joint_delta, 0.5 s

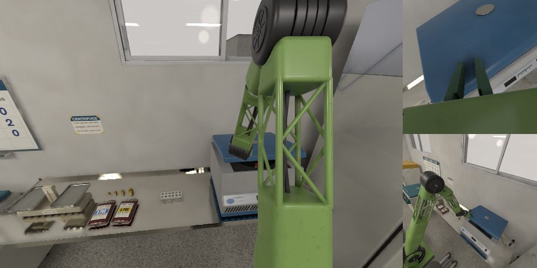R joints 12 21 135 -153 34 -13, 736 -210 471, 72 -42 -56, -50 -86 0, 21. Torso joints 834. Base. Camera 30 178 951, 89 -18 -43, -20 -98 0

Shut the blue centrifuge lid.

R514542538441569559499 B500500500
